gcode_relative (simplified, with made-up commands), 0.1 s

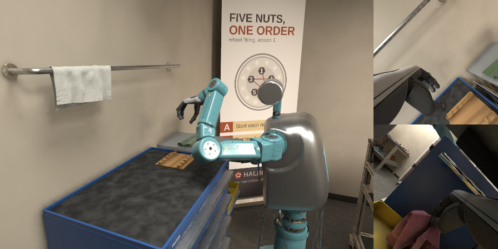R 477 55 737, -2 49 -87, -4 87 49, 0, tips 15 44 121, 21 57 125, 4 55 124. L 493 275 1178, 31 0 -95, -95 2 -31, 36, tips 15 -21 124, 21 -72 125, 4 -73 125. Base. Camera -36 1286 1439, 45 -86 -24, -89 -46 -1

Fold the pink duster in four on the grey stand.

T1 G91 G1 X-0.6 Y-0.8 Z-3.7 A-1.1 B0.0 C0.0 S0.0
T2 G91 G1 X0.0 Y0.0 Z0.0 A0.0 B0.0 C0.0 S36.1
